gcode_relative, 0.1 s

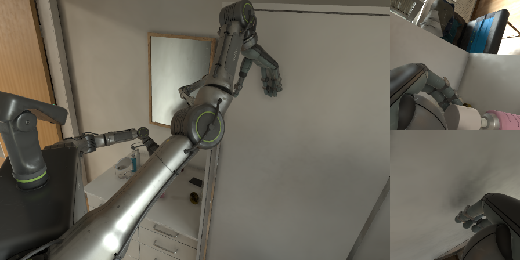R 707 48 880, 0 0 -100, 100 0 0, 114, tips 18 -13 147, 25 124 148, 5 125 149, -15 125 145, -33 123 122. L 546 618 240, 37 8 -92, -25 97 -1, 34, tips 19 -31 147, 28 -84 149, 8 -82 148, -12 -51 67, -26 -49 60. Camera 223 -546 1058, 39 82 -41, 92 -40 7

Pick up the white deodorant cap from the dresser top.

T1 G91 G1 X0.5 Y0.1 Z-0.2
T2 G91 G1 X-0.4 Y-0.3 Z-8.4 A0.0 B0.0 C0.0 S19.4
